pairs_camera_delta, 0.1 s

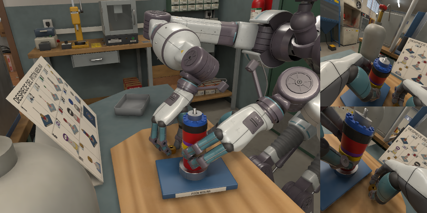R 34 117 696, 5 91 42, -87 24 -43, 16, tips 21 39 153, 33 77 154, 9 74 154. L 90 100 564, -62 49 62, 48 -39 79, 49, tips 22 -24 153, 34 -94 155, 10 -94 155. Camera 427, -4 -91 -41

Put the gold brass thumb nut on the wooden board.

R: position x=+0 y=+4 z=+1 rotation rx=+0.0 ry=-0.1 rz=+0.0 grip=-15 thumb thumb_x=+1 thumb_y=+11 thumb_z=-3 index index_x=-1 index_y=-7 index_z=-2 middle middle_x=+0 middle_y=-4 middle_z=-2 | L: position x=-1 y=+5 z=+2 rotation rx=-0.4 ry=-1.7 rz=-1.1 grip=-15 thumb thumb_x=+1 thumb_y=-24 thumb_z=-6 index index_x=-2 index_y=+14 index_z=-2 middle middle_x=-2 middle_y=+13 middle_z=-3
